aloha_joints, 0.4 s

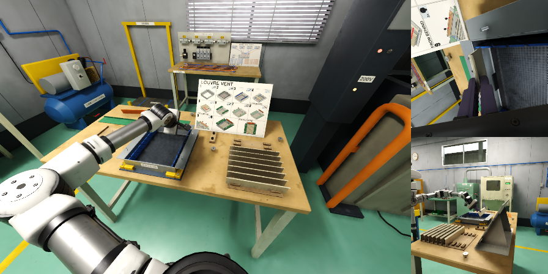R joints -69 99 91 101 104 47 61, 881 139 117, 70 -10 -71, -69 16 -71, 6. Torso joints 548. Base. Head 0 39. Camera 256 0 551, 78 0 -63, 0 -100 0
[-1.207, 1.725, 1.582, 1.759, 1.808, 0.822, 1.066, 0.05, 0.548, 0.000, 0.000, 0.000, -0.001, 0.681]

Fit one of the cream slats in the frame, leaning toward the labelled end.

[-1.205, 1.693, 1.615, 1.774, 1.863, 0.798, 1.030, 0.00, 0.548, 0.000, 0.000, 0.000, -0.001, 0.681]
